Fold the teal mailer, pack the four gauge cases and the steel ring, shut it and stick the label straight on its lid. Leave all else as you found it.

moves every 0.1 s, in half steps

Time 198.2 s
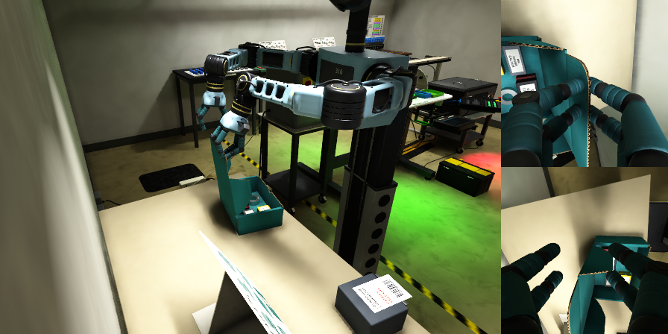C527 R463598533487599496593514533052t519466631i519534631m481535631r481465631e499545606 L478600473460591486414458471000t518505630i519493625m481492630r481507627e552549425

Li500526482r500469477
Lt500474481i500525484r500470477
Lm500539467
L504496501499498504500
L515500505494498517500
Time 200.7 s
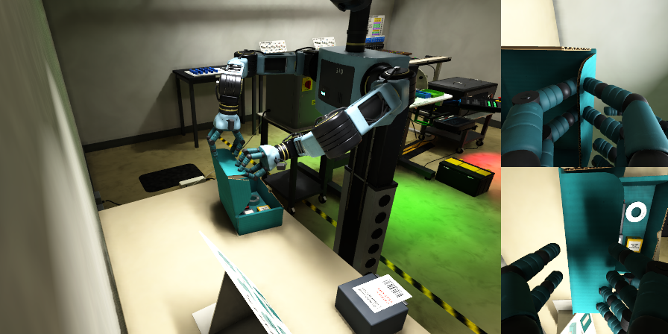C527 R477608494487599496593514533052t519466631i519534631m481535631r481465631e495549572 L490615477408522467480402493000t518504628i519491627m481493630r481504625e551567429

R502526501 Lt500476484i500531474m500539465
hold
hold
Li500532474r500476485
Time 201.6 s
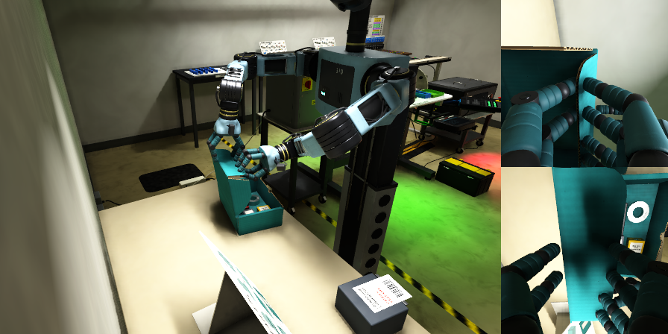C527 R477611494487599496593514533053t519466631i519535631m481534631r481465631e495551572 L490616477408522467479402493000t518505628i519490627m481491630r481505625e551568429

Lt500505500i500496500m500496499r500505500
Lt500520502i500482502m500482500r500521504
Ri500499500 Lt500536502i500468503m500470500r500538505
Ri500499499 Lt500537502i500465503m500466501r500538505
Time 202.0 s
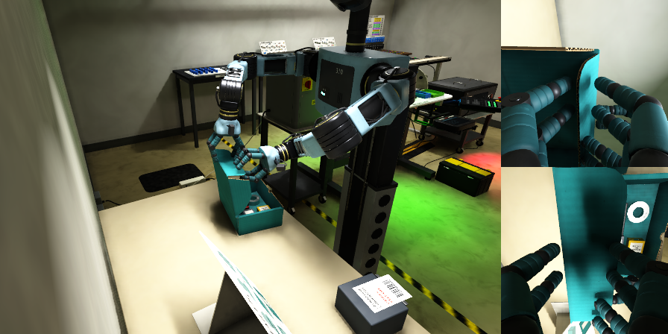C527 R477611494487599496593514533053t519466631i519535632m481535632r481465631e495551572 L490616477408523468479403493035t518525631i519474630m481476631r481523629e551568429

Lt500523500i500478501m500476500r500525502
Lt500509500i500490500
Rm500500499
hold
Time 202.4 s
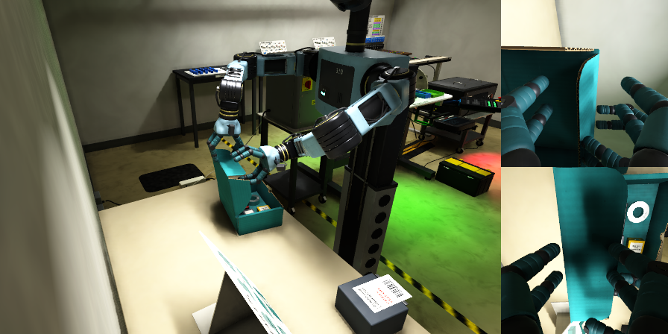C527 R477611494487599496593514533052t519466631i519534631m481535631r481465631e495551572 L490616477408523468479403493079t518548631i519453631m481453631r481547631e551567429

L504498499501500498500
Rm500499500 L531498503506498483500
Ri500500501 L561496503513498464500
L584502485520498444500
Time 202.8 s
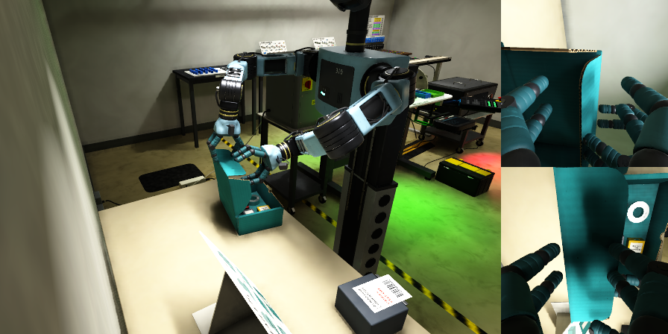C527 R477611494487599496593514533052t519466631i519534631m481536631r481465631e495551572 L494616477410530468472405490079t518548631i519453631m481452631r481547631e553567427

Rm500498500 L590508462526498428500
R502506501m500499500 L586516437529500419500
R504510499500498500500 L579522426533502414500
L562534435542506417500
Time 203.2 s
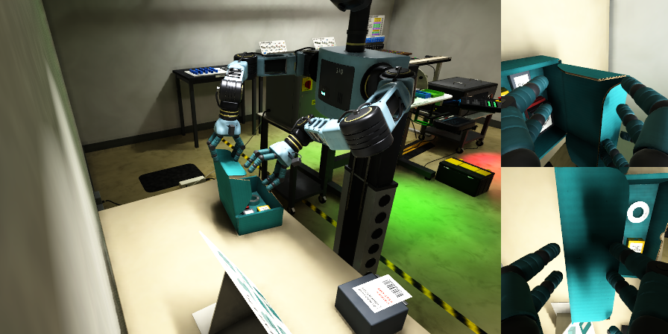C527 R477612494487599496593514533053t519466631i519535631m481534631r481465631e495551572 L507619469430567474437425478079t518548631i519452631m481452631r481548631e566559414

L540546453555510424500
R502504501i500499500 L518558473565512432500
L502568488572514441500
L489586494576514442500
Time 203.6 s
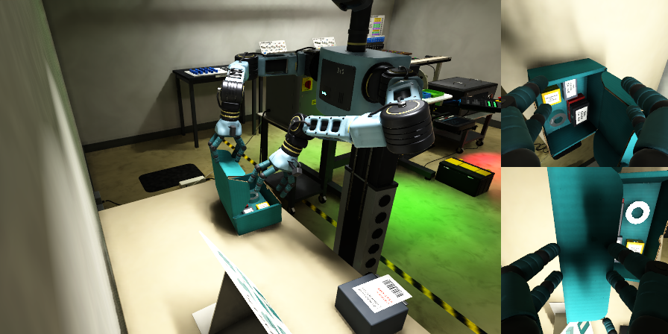C527 R478612494487599496593514534052t519466631i519534631m481534631r481465631e495551572 L514627464459591501414462467079t518548631i519452631m481452631r481563627e581555407

L478602496575514444500r500482504
L473606499562510456500
R499506504r500501500 L483598500541504474500r500494501e466540518
R517508510499500496500 L497580503r500500501
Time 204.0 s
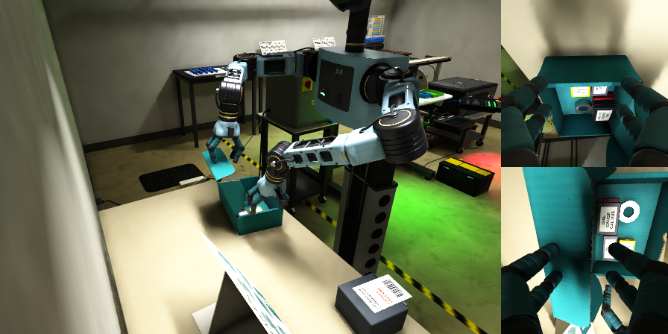C527 R476612493486599496593514534053t519465631i519534631m481534631r481464631e495551572 L511643464485592535406497466079t518548631i519452631m481452631r481546631e579560408

R536512517501500492500 L503556503r500502500
R549518522504500489500r500502500e499504510 L504542501
R553526523505500485500t499501501 L499536502
R557534525505500485500r500503500 L500528500500500500500
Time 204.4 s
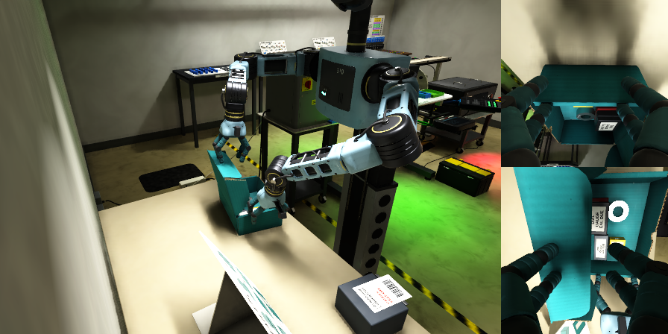C527 R483613496489599496593512534054t519464631i519534631m481534631r481464631e495551574 L511650465486591538406500466079t518548631i519452631m481451631r481548631e577564410

R559544525506500483500
R560550523507500481500t500502500r500501500
R558554523506500483500 Lm500502501
R556556522500500500500r500499500
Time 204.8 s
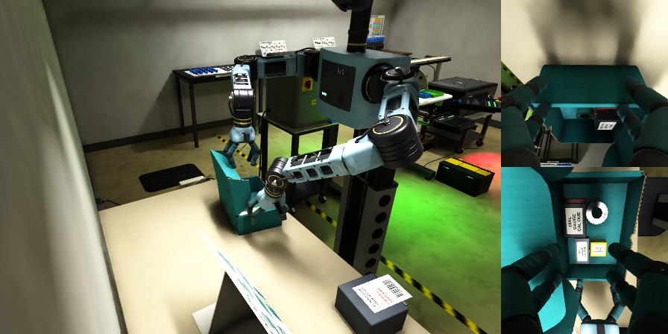C527 R492620499497600499594503534051t518467631i519534631m481534631r481466631e495555575 L511651465485591540406499466079t518548631i519452631m481450630r481548631e577564409

R555556524493500521500 Lm500503502
R554556521487500538500t500499500 Lm500504502
R552554521482500545500
R547556517481498546500 Lm500505502
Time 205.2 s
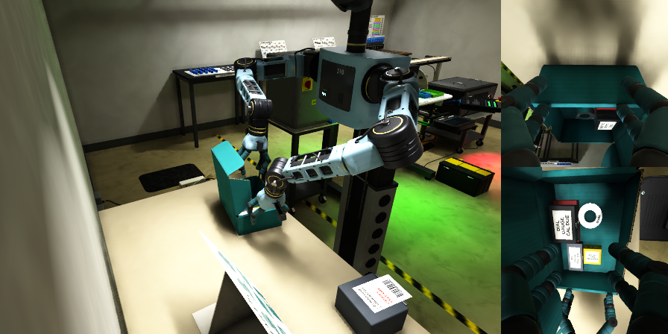C527 R500629502482598495592519533052t518466631i519534631m481534631r481465631e495558578 L511651465485591540406500466079t518548631i519452631m481450630r481547630e577564409

R543556515482498545500 Lr500502501
R538556513483498543500 L501520503m500505502
R532552511484500539500 Lm500506502
R524544509487500529500 Lr500502501
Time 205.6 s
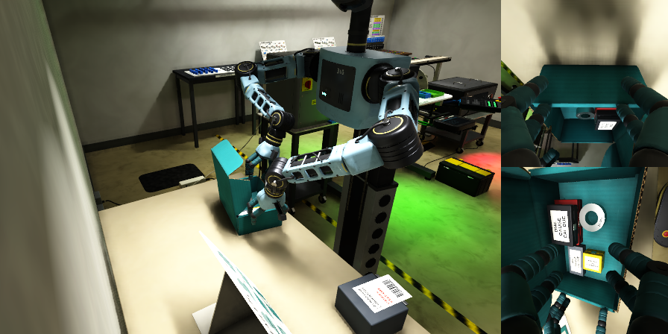C527 R505638504459590486585544531052t518466631i519534631m481534631r481465631e496562576 L511651464485591540406500466079t518548631i519452631m481450631r481548631e577564409

R519538507491500518500
R513528505497500501500 Lm500507502
R511522506504500489500 Lr500502501
R507514505508500477500
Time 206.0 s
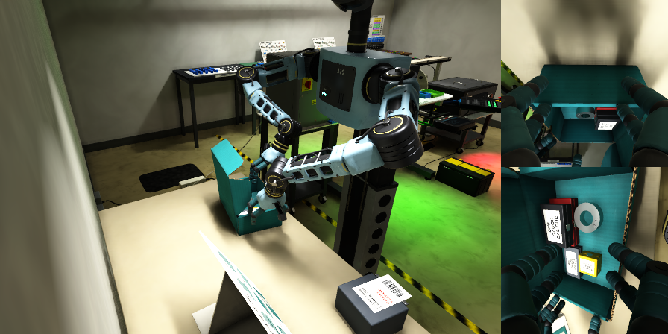C527 R508643505454587483582549530052t518466631i519534631m481534631r481465631e497566574 L511651464486590540406500466079t518548631i519452631m481450631r481548631e577564409

R507510505510500472500
R505510504512500466500 Lm500507501r500502501
R505512504513500464500e497490509 Lm500508501
R503514503513500462500e499496510
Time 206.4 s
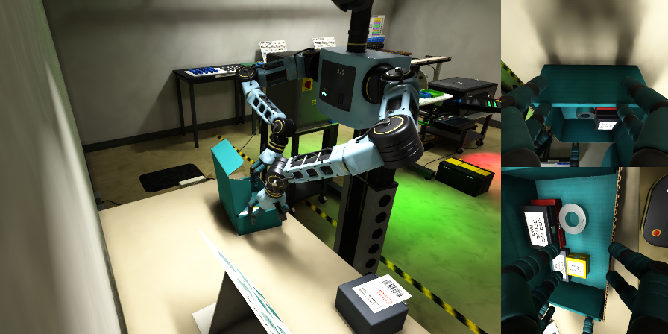C527 R510645506469594489589533532052t518466631i519534631m481534631r481465631e496566576 L511651465485590540406500466079t518548631i519452631m481451631r481548631e577564409

R501514503514500460500e500500506
R501514503513500464500e501504504
R503516503511500468500 Lm500508502
R506516502507500475500
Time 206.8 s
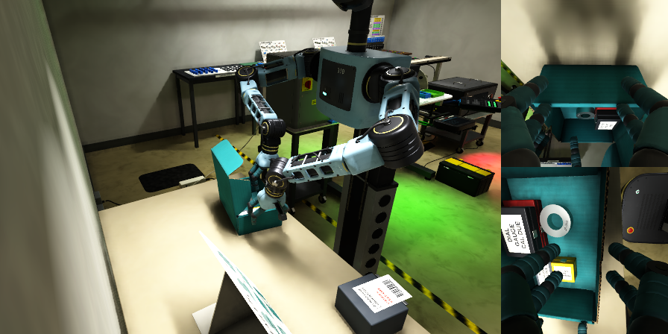C527 R511647506488599496593513534052t518466631i519534631m481534631r481465631e496566576 L511651465485590540406500466079t518548631i519452631m481451631r481548631e577564409

R506516502505500480500 Lm500509501
R503516503
R501514503
hold
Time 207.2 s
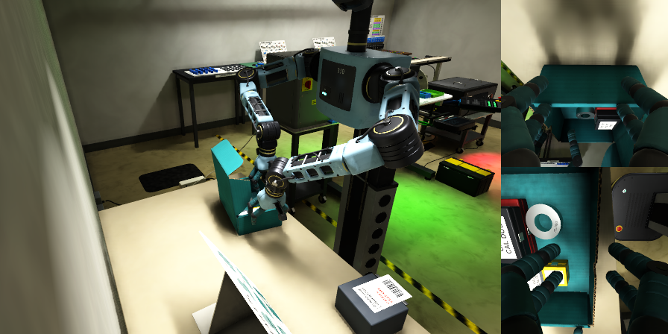C527 R512649507496600498594505534052t518466631i519534631m481534631r481465631e497567576 L511651465485590540406499466079t518548631i519452631m481451631r481548631e577564409

R497506501 Lm500510501
Lm500510502
Lr500501500
hold
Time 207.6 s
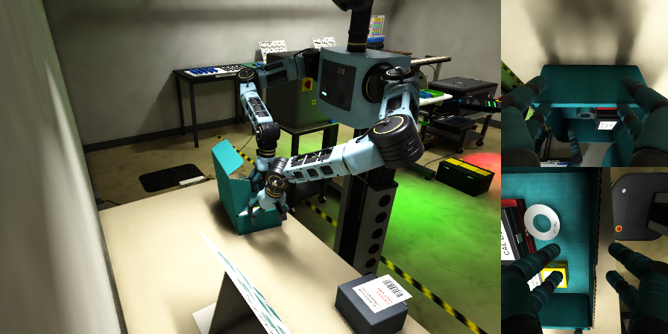C527 R512650507496600498594504534052t518466631i519534631m481534631r481465631e497568576 L511651465485590540406500466079t518548631i519452631m481451631r481548631e577564409

hold
Lm500511502
hold
R497502503
R494504504
Lm500511501
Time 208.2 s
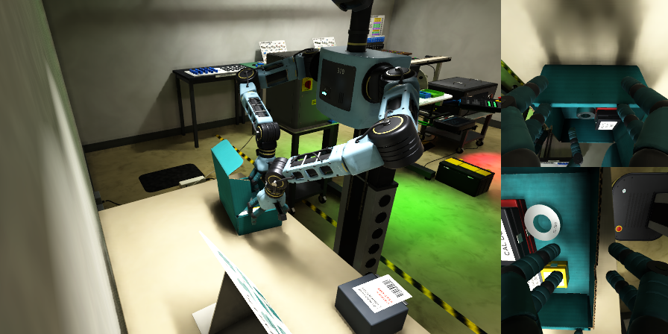C527 R512650507496600498594504534052t518466631i519534631m481534631r481465631e497568577 L511651465486590540406500466079t518548631i519452631m481451631r481548631e577564409

R495502502
hold
Lm500512501
hold
Lr500500501
R497480501 L497512501
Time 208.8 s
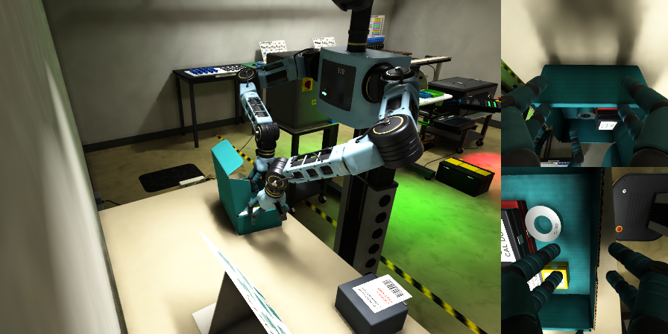C527 R512650507496600498594504534052t518466631i519534631m481534631r481465631e497568577 L512651465486591540406500466079t518548631i519452631m481452631r481549631e577564409

R497438501 L497498501
R494394500 L505486504
R490366499 L524480511
R486354497 L548478519
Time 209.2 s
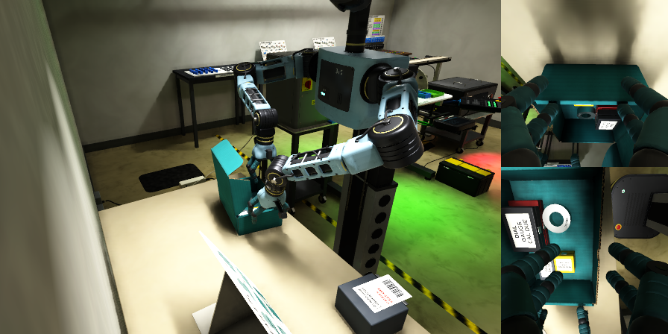C527 R510635506496600498594504534052t518466631i519534631m481534631r481465631e495562579 L512649465486591539406500466079t518548631i519452631m481461632r481549632e578563409

R486350497e492424510 L577482528m500496500r500499500
R485348495 L587492531m500491499r500499499
R479350493503500499500 L573502526m500491499
R464356487503500497500 L550510520m500494499
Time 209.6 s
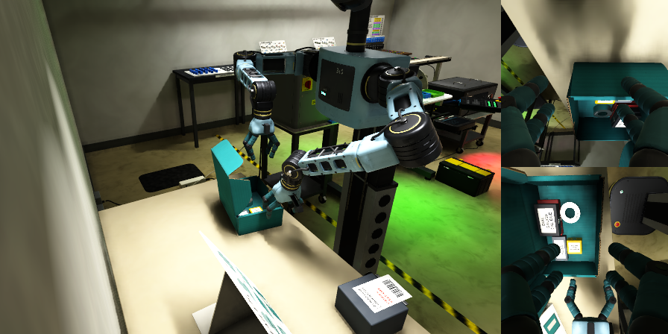C527 R507612505496600498594504534052t518466631i519534631m481534631r481465631e494551581 L525648469486591538406499466079t518548631i519452631m481454631r481548631e585562406

R441372481505498493500 L526516511
R416396472505498487500 L510520508m500498500
R393426462506500483500 L505526504
R378456456507500481500e510490431 L503524503
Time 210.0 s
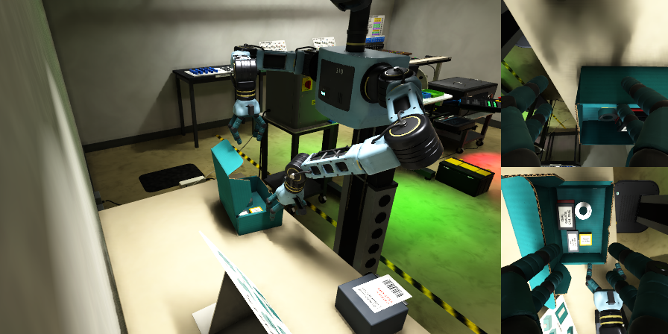C527 R494596501503600501594497534052t518466631i519534631m481534631r481465631e495544578 L526651470486591538406499466079t518548631i519452631m481452631r481548630e586563406

R374482455506500483500e514498418 L504518501
R381506458504500489500 Lr500500501
R396528463
R420548474
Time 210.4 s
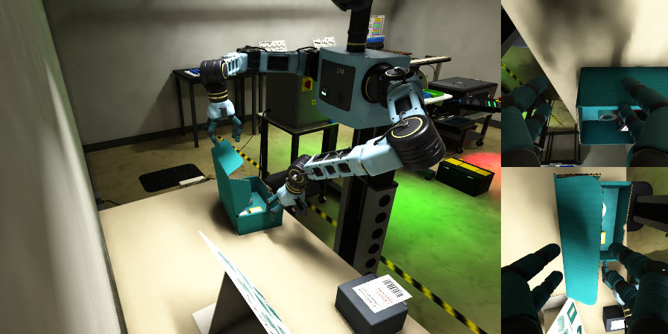C527 R476597494511599504593488534052t518466631i519534631m481534631r481465631e497545565 L527652470483591538406497466079t518548631i519452631m481452631r481549630e586563406

R450560484 Lr500498502
R479564494500500500500
R501558504501500496500
R512552508503500491500 Lr500498502
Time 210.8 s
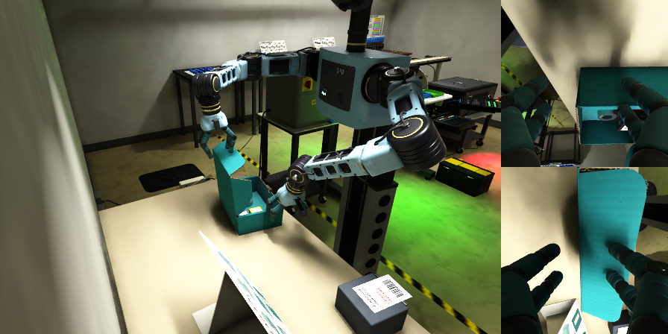C527 R473606493512599505593487534052t518466631i519534631m481534631r481465631e499550560 L527652470483591538406497466079t518548631i519452631m481452631r481549630e587563406

R516546508505500485500 Lr500497502
R514546507506500483500
R511544506506500483500
R509538505505500485500
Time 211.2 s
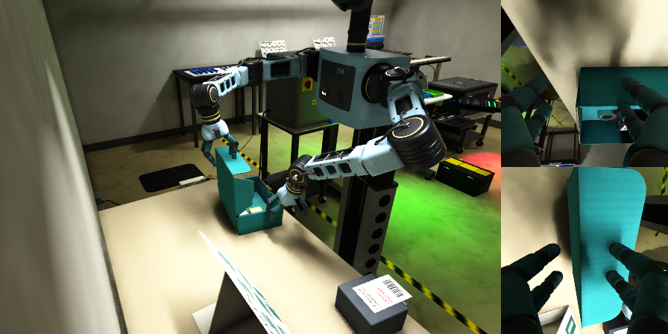C527 R475613494521597508592477533053t518466631i519535631m481534631r481465631e500554557 L527651470483591538406497466079t518548631i519452631m481452631r481549631e587563406

Lr500496502
R503514503
hold
Rm500500501
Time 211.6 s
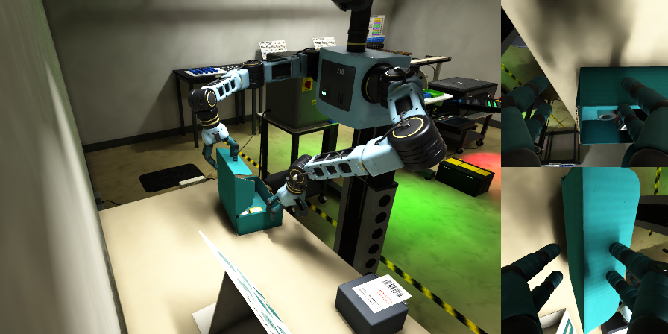C527 R476615494524597509591474533053t518466631i519535631m481534631r481465631e501556555 L527651469483591538406497466079t518548631i519452631m481452631r481549631e587563406

Lr500496502
hold
Lr500495502
R505504504 Lr500495501
R516510508499500504500i500499499 L501516504
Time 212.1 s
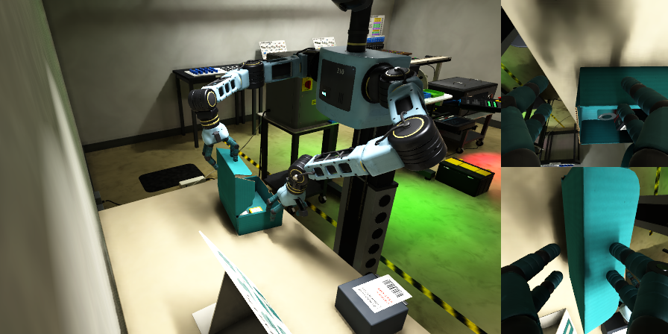C527 R476615494524597509591474533053t518466631i519535631m481535631r481465631e501556555 L527651469483591538406497466079t518548631i519452631m481452631r481549632e587563406

R527514514e485498537
R534518517496500505500
R538518518495500507500 L502516505
R545518518496502511500i500498500
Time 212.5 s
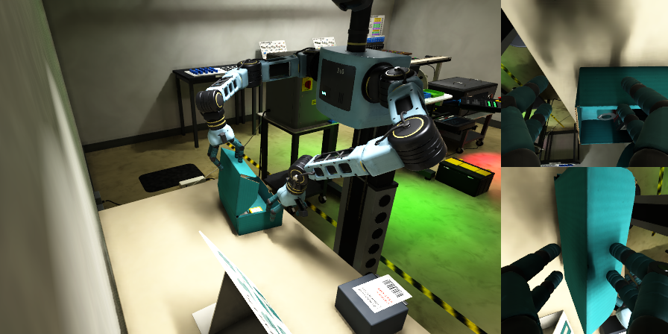C527 R481617496522597508591477534053t518466631i519535630m481535631r481465631e498556561 L527652469482591538406496465079t518548631i519452631m481452631r481549631e587563406

R549518522495502515500
R555520524493500519500i500499501m500500499
R557524525492500523500 Lr500495502
R557528525489500526500
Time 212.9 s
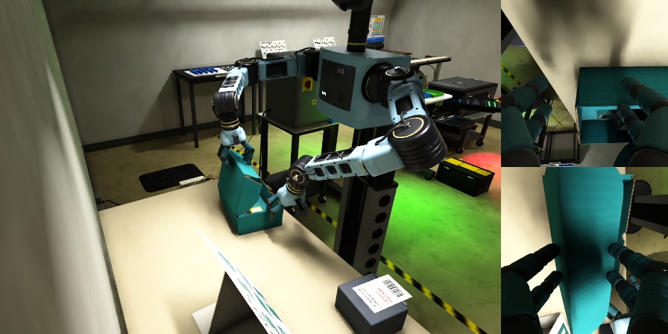C527 R488620498512599505593487534053t518465631i519534631m481535631r481465631e496556570 L527652469482591538406496465079t518548631i519452631m481452631r481549631e587563406

R557536525487500529500
R557544525485500537500m500499500r500501500e495498538 Lr500494502
R557550525485500543500t501501500e496496528
R553554523483500547500 Le479502505
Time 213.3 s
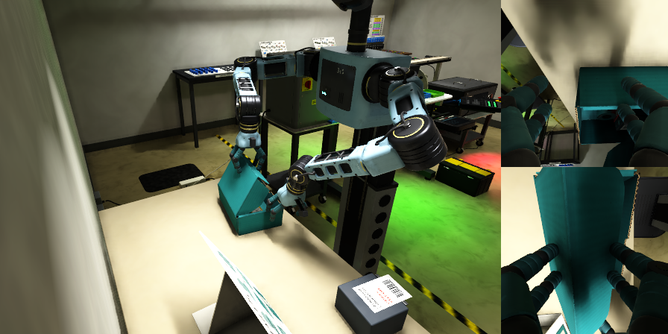C527 R497626502492600498594509534055t518465631i519535631m481535631r481464631e495556577 L527652470482591538406496465079t518548631i519452631m481452631r481549631e587563406

R545548518483498541500r500502500
R529534513i500498500m500499501
hold
R505508504497500503500i500497500m500498501
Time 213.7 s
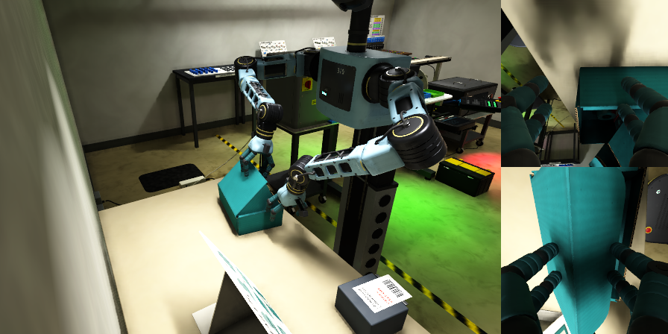C527 R502632503474596491590527533055t519464631i519536631m481536631r481464631e495556578 L527652470482591538406496465079t518548631i519452631m481452631r481549631e587563406

Rt499504499i500494499m500494499r500506499 Lr500493502
Rt499506499i500490498m500490498r500510499
hold
Ri500493499m500494499
